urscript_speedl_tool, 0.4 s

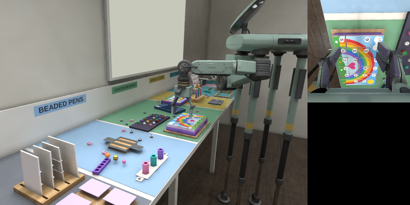R 157 343 1069, 0 100 0, -87 0 49, 84. Base. Camera 460, 0 26 97, 100 -1 0

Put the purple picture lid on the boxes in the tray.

speedl(in_tool([-0.076, 0.039, 0.000, 0.02, -0.01, 0.51]), a=5)
rq_move(185)
set_base([0.000, 0.000, 0.000])
